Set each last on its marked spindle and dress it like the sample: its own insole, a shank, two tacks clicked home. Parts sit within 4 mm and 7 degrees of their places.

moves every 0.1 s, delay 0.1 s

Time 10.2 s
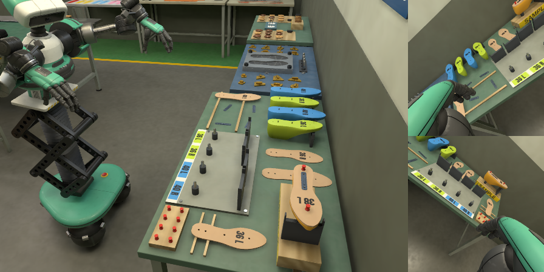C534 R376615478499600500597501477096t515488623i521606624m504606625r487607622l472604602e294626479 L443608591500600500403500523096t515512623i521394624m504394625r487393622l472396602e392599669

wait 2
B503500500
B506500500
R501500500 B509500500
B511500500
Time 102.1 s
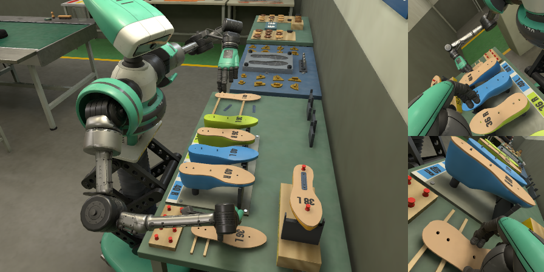C534 R508687404495600504521497598038t515521624i523572625m506575625r490541560l479541554e429652390 L515622522501600498520502598058t515490624i524417625m506417626r490460566l479461559e494609615

R494454502t503526492e496478486
R490452502t503528492i499487497m499485495e493472483
R487452503e489468483
R484453504t503530491i499486497m499484495r500500499e489472486
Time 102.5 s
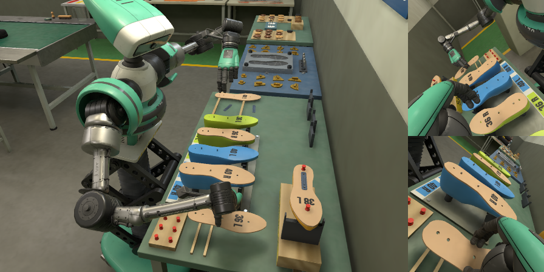C534 R505668404495600504521497598037t515521624i523572625m507574625r490542559l478541553e426641384 L515622522501600498520502598058t515490624i524417625m506417626r490460566l479461559e493609615

R484456504e489474489
R485461504t504532489i499485496m499483494l500501499e489473490
R489469502e491478493
R492480502t504534488i499484495r500501499e495487496
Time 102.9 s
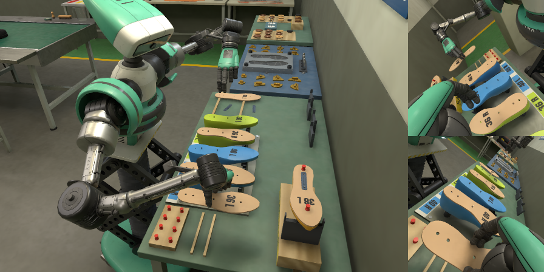C534 R499652406495600504521497598037t514521624i523572625m507574625r490542558l478541553e423633380 L515622522501600498520502598058t515490624i524417625m506417626r490460566l479461559e493609615

R496489501
Rt504536487i499483495m499481493r500501499l500500499
hold
Rt505538486i498482495m498480493r500500499
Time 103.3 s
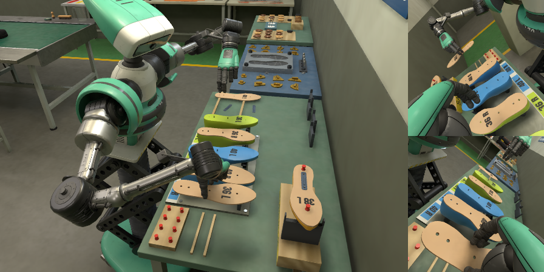C534 R497646406495600504522497598037t513521624i524571625m508574625r490543557l478542552e421629379 L515622522501600498520502598058t515490624i524417625m506417626r490460566l479461559e494609615

hold
hold
Rt506538485r500500499 B500502500
B499505500
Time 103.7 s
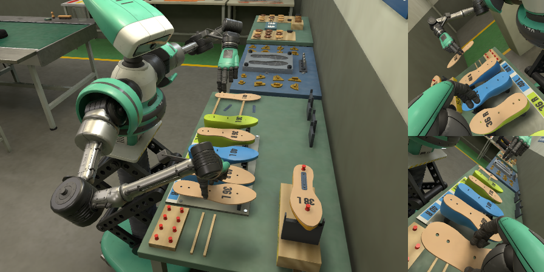C534 R497646406494600505522497598037t513521624i523571625m507574625r490543557l478542551e421629379 L515622522501600498520502598058t515490624i524417625m506417626r490460566l479461559e494609615

B497509500
B494514500
B493520500
B492525500
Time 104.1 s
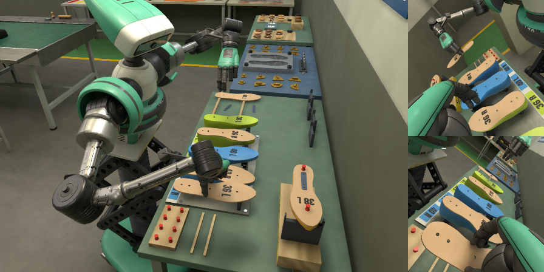C534 R497647409494600505522496598037t513521624i523571625m507575626r490543556l478542551e421629383 L515622525501600498520502598058t515490624i524417625m506417626r490460566l479461559e493609619

B490529501
B488533501
B487537500
B486541500
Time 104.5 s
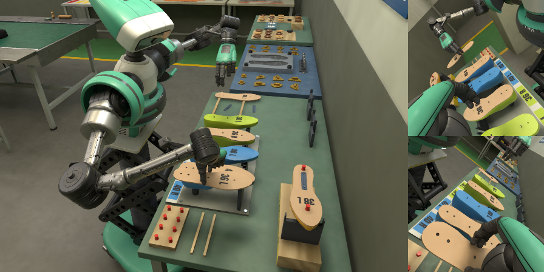C534 R496647424494600505521497598037t513521624i523571625m507575626r490543556l478542551e420629400 L514622540501600498520502598058t515490624i524417625m506417626r490460566l479461559e491609636

B485545500
B484548500
B483550500
B482552501
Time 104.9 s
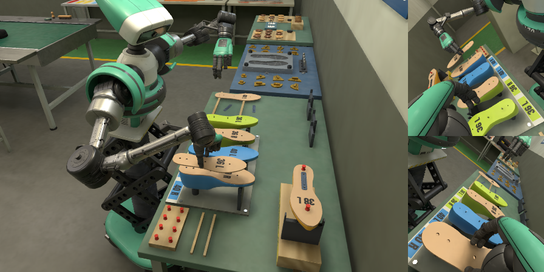C534 R494646442494600505521497598037t513521624i523571625m507575626r490543556l478542551e418629415 L512622557501600498520502598058t515490624i524417625m506417626r490460566l479461559e490609651

B481554501
B481555500
B481556500
B481556500
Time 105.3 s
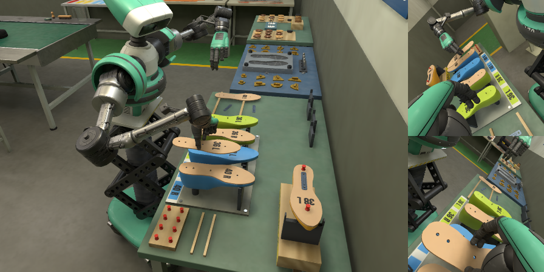C534 R491646466494600505521497598037t513521624i523571625m507575626r490543556l478542551e416629438 L509622581501600498520502598058t515490624i524417625m506417626r490460566l479461559e487609675

B481556500
B481555500
B481554501
B482553501
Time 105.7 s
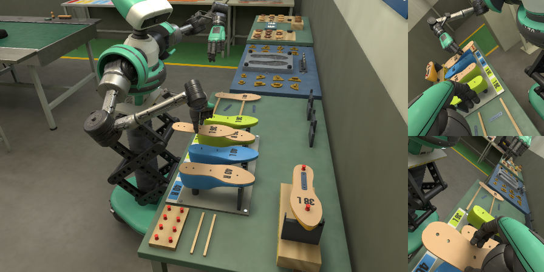C534 R489646490494600505521497598037t513521624i523571625m507575626r490543556l478542551e413629463 L507622606501600498520502598058t515490624i524417625m506417626r490460566l479461559e485609700

B483551500
B484548500
B484545500
B485542500
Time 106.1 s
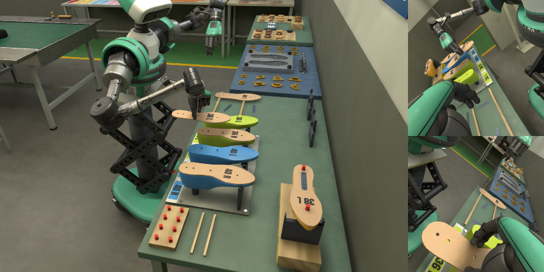C534 R487646516494600504521497598037t513521624i523571625m507575626r490543556l478542551e411629491 L504622631501600498520502598058t515490624i524417625m506417626r490460566l479461559e482609727

B487538500
B489534501
B490530501
L501500498 B491526500
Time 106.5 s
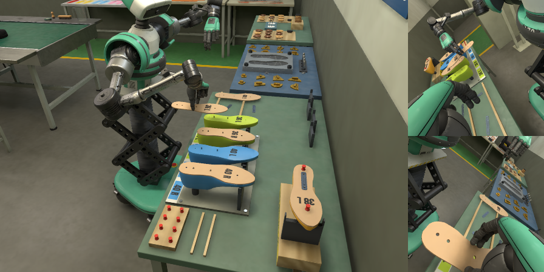C534 R485646532494600504521497598037t513521624i523571625m507575626r490543556l478542551e409629506 L502622648501600498520502598058t515490624i524417625m506417626r490460566l479461559e480609743

B493521500
B494516500
B496511500
B498506500
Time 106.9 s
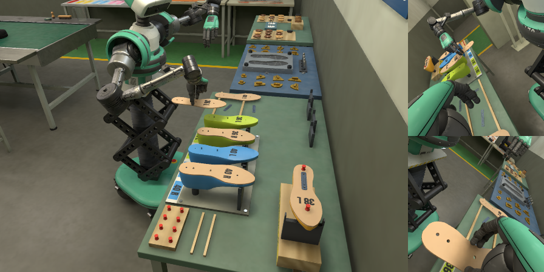C534 R484646541494600504521497598037t513521624i523571625m507575626r490543556l478542551e408629514 L502622656501600498520502598058t515490624i524417625m506417626r490460566l479461559e479609750

hold
hold
hold
hold
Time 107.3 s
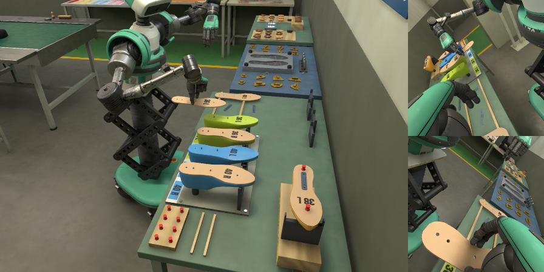C534 R484646542494600505521497598037t513521624i523571625m507575626r490543556l478542551e408629514 L502622657501600498520502598058t515490624i524417625m506417626r490460566l479461559e479609751

hold
hold
hold
hold
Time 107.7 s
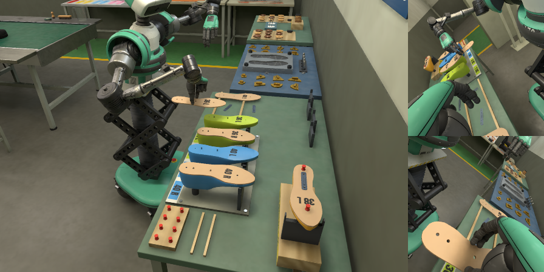C534 R484646542494600505521497598037t513521624i523571625m507575626r490543556l478542551e408629514 L502622657501600498520502598058t515490624i524417625m506417626r490460566l479461559e479609751

R510500498
R522499497500501499500
R536499495499501498500
R547500494499501498500e547508508
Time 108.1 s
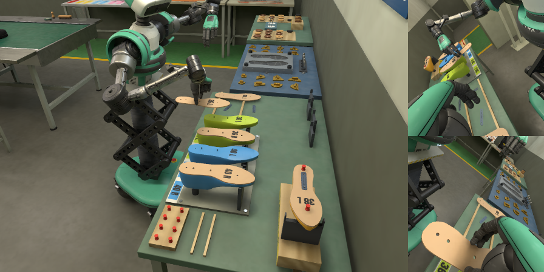C534 R490646541495600505522496598037t513521624i523571625m507575626r490543556l478542551e413631515 L501622657501600498520502598058t515490624i524417625m506417626r490460566l479461559e479609751

R554500493498501497500e551501510
R554499493498501497500e550497513
R549500493498501497500
R542504495
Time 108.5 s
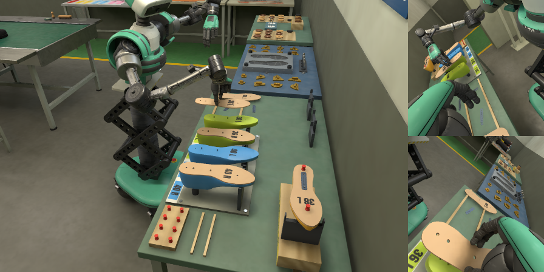C534 R514646538498600503523498597037t513522624i523571625m507575626r490543556l478542551e439632521 L502622657501600498520502598058t515490624i524417625m506417626r490460566l479461559e479609751

R528511496499501498500
R515515498
R505511498
R500504499
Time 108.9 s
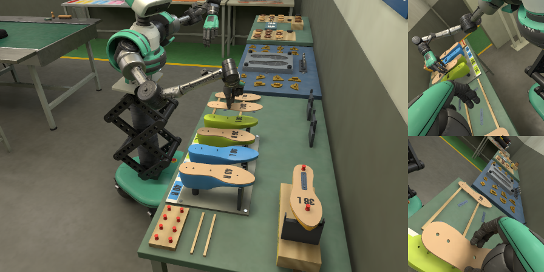C534 R522651537499600502523498597037t513522624i523571625m507575626r490543556l478542551e445632525 L502622657501600498520502598058t515490624i524417625m506417626r490460566l479461559e479609751

hold
R500499500500500499500
hold
R499501499
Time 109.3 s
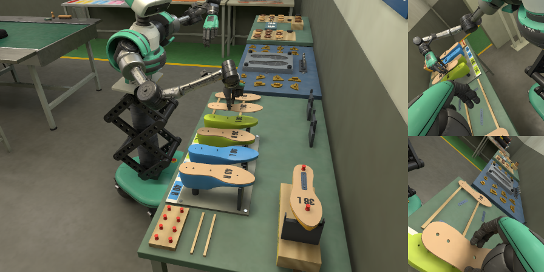C534 R522651537500600502523498597037t513522624i523571625m507575626r490543556l478542551e444632524 L502622657501600498520502598058t515490624i524417625m506417626r490460566l479461559e479609751

R495507497500501500500
R491512495500502500500
R489515494500502500500
R490515494500502500500
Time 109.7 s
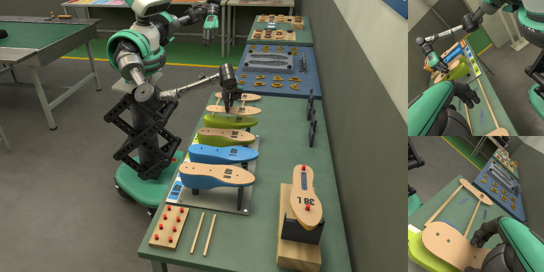C534 R519656535500600502525498597037t513522624i523571625m507575626r490543556l478542551e440634523 L502622657501600498520502598058t515490624i524417625m506417626r490460566l479461559e479609751

R494513496
R498511499
R500509501
R500509501
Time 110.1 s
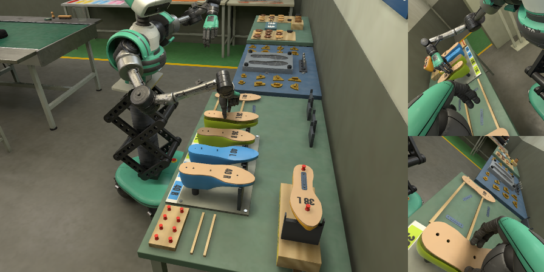C534 R518660534500600502526498596037t513522624i523571625m507575626r490543556l478542551e437636522 L502622657501600498520502598058t515490624i524417625m506417626r490460566l479461559e479609751

R500510500
R500509500
R500505500
R500502500
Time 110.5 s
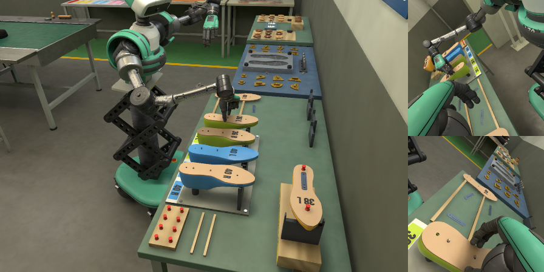C534 R518664534501600502526498596037t513522624i523571625m507575626r490543556l478542551e437637523 L501622657501600498520502598058t515490624i524417625m506417626r490460566l479461559e479609751

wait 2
Rt505534487i499484495m499482493r500500501
R500501500t504518495i500494498m499491496r500499502l501499503
Rt502499500i501505500m499502499r500498507l501497505
R500499500t502492500i501509500m499506500r500498508l501499504
R500491500t502490500i501510500m499506500l500499502
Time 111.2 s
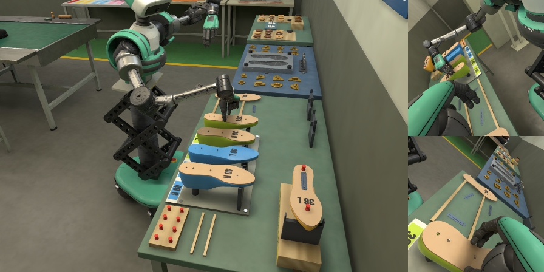C534 R518664534500600502526498596038t513521624i523573625m507576625r490541561l478539555e437637523 L502622657501600498520502598058t515490624i524417625m506417626r490460566l479461559e479609751

R500482501t502494500i500501500m500500501r500500504l500500502
R500473505t501495500i500503500m500502500r500500502
R501473511t500492500i500507500m500507500
R504483524m500509499l501500502
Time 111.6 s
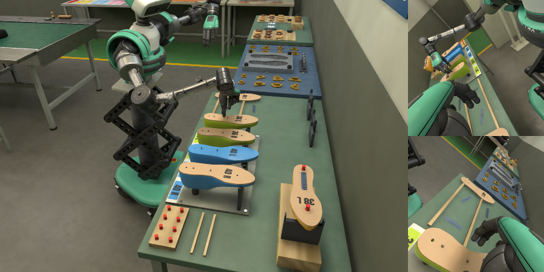C534 R518655536500600502527498596056t515511624i524582625m506582625r490540566l478539557e439635522 L502622657501600498520502598058t515490624i524417625m506417626r490460566l479461559e479609751

R506497536500499500500m500506500
R508507545i500502500e505508506
R509511550l500500501
R508512552
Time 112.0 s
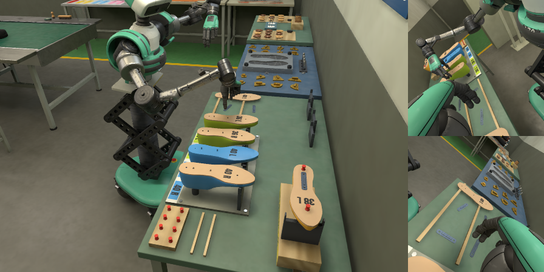C534 R521656554500600501526499597067t515506624i524587625m506588625r490540566l479539559e442638525 L502622657501600498520502598058t515490624i524417625m506417626r490460566l479461559e479609751

R508513552
R509512552
R509512552501499500500
R508512551
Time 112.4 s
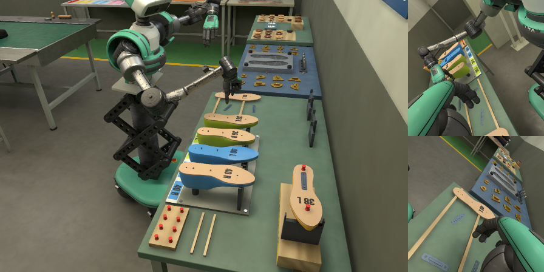C534 R525661576500600502525498597067t515506624i524587625m506588625r490540566l479539560e447643531 L502622657501600498520502598058t515490624i524417625m506417626r490460566l479461559e479609751

R508512551
R509512552
R509512552
R509513552501499499500
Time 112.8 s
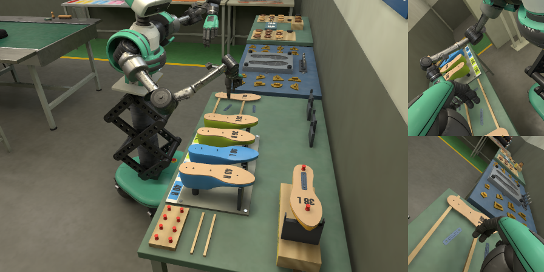C534 R528666597500600502525498597067t515506624i524587625m506588625r490540566l479539560e454647540 L502622657501600498520502598058t515490624i524417625m506417626r490460566l479461559e479609751

R508513551
R508512551
R509512551
R509512552
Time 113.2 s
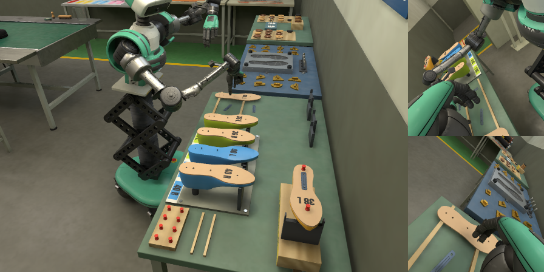C534 R531671616500600503524497597067t515506624i524587625m506588625r490540566l479539560e460649549 L502622657501600498520502598058t515490624i524417625m506417626r490460566l479461559e479609751

R508512551
R507513546500499499500
R506514538
R504517524
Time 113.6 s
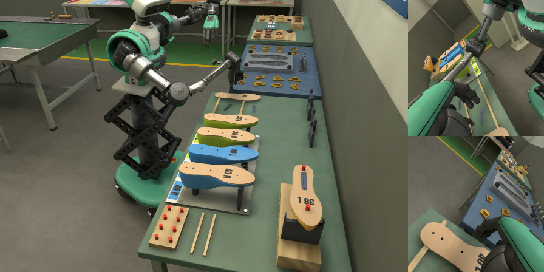C534 R534678639501600502523498597067t515506624i524587625m506588625r490540566l479539560e467651565 L502622657501600498520502598058t515490624i524417625m506417626r490460566l479461559e479609751

R502517512
R501511503
R500504500
hold
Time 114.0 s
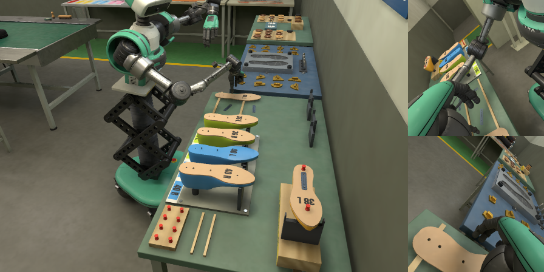C534 R535682642501600502523497597067t515506624i524587625m506588625r490540566l479539560e467652567 L502622657501600498520502598058t515490624i524417625m506417626r490460566l479461559e479609751

hold
hold
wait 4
R499507499
R498515498500500501500
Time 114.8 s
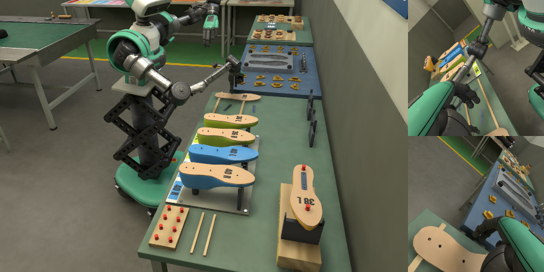C534 R535683642501600503523497597067t515506624i524587625m506588625r490540566l479539560e467652567 L502622657501600498520502598058t515490624i524417625m506417626r490460566l479461559e479609751

R498518498499500501500
R499516499e498502499
R499514500
R500512499
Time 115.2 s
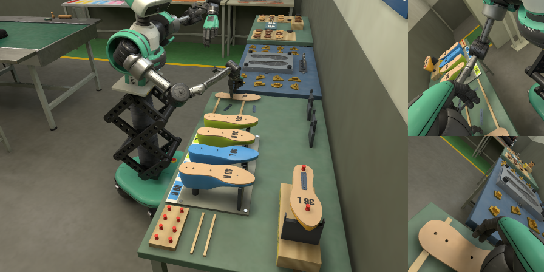C534 R534690641500600502523498597067t515506624i524587625m506588625r490540566l479539560e465654567 L502622657501600498520502598058t515490624i524417625m506417626r490460566l479461559e479609751

R500508500
hold
hold
Rt500505501i500496500m500497500
Rt500507501i500494500m500495500
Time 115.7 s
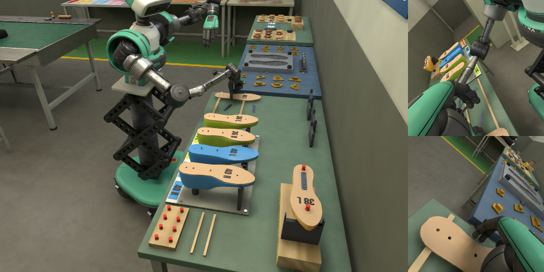C534 R534693641500600502523498597067t515506624i524587625m506588625r490540566l479539560e465655567 L502622657501600498520502598058t515490624i524417625m506417626r490460566l479461559e479609751

Rm500495500
Rt500504500i500495500m500495500
Rt500503500i500495500m500495500
Rt500498500i499500500m500495500
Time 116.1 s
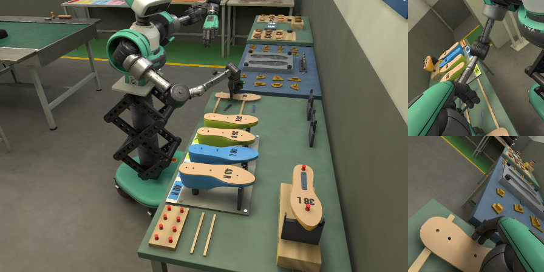C534 R534693641500600502523498597055t515512625i524582625m506582625r490540566l479539560e465654567 L502622657501600498520502598058t515490624i524417625m506417626r490460566l479461559e479609751

Rt500500499i500499500m500499500
Rt500508499i500497500m500498499r500500499l500500499
Rt500510499i500496500r500500498l500500498
R500499499i500496500m500497500
Ri499495500m500496500r500500498
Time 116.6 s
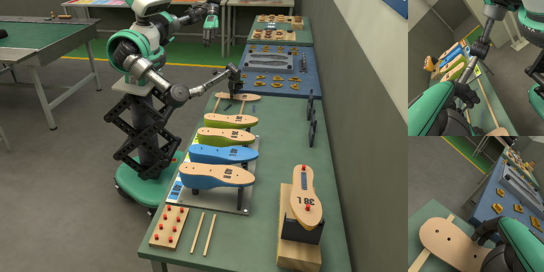C534 R534692641500600502523498597052t515513624i524580625m506580625r490540565l478539559e465654567 L502622657501600498520502598058t515490624i524417625m506417626r490460566l479461559e479609751

R500499500
Rt500507500i500495500m500495499
Rt501507500m500495499l501501499
Rt501508499i500496499m500494498r500501499
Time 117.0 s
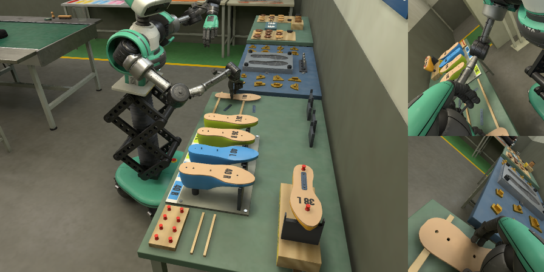C534 R534692641501600502523498597044t515517624i523576625m506578625r490540564l478539558e465654567 L501622657501600498520502598058t515490624i524417625m506417626r490460566l479461559e479609751

Rt501508499m500494499
Rt501509499i500496499r500500498l500500499
Rt501510498i499495499m500493498
R499504500t501511498r500500499
R499506500t501513498i499494499m500492498l500500499
R500507499
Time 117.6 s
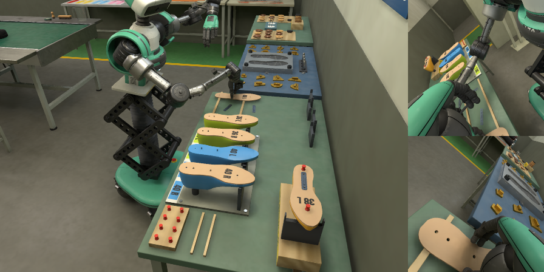C534 R534692641501600502523498597042t515518624i523575625m507577625r490541562l479540556e465654567 L501622657501600498520502598058t515490624i524417625m506417626r490460566l479461559e479609751

R500507499t501515497i500493499m499491498r500501499
R500505499t501516497i500492499
R500503499t502517497m499490498
R500501499t502519496i499491498m499489497r500500499l500500499
